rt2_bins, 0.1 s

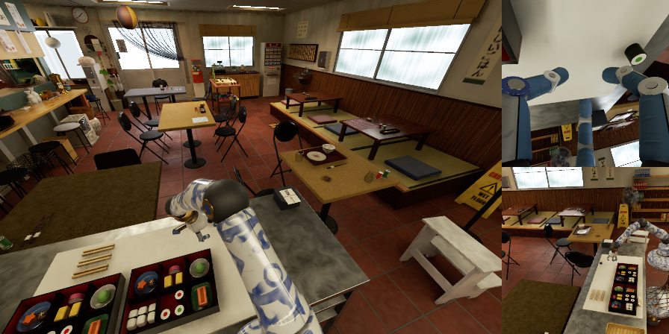R 614 120 902, 26 -36 -90, 86 -33 38, 46, tips 0 -31 146, 27 16 146, -27 15 146. Base. Camera 24 122 1597, 79 -27 -55, -32 -95 0

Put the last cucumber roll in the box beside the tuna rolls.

0 149 124 127 117 133 141 172 128 128 128 128 128 128 128 128 128 128 128 128
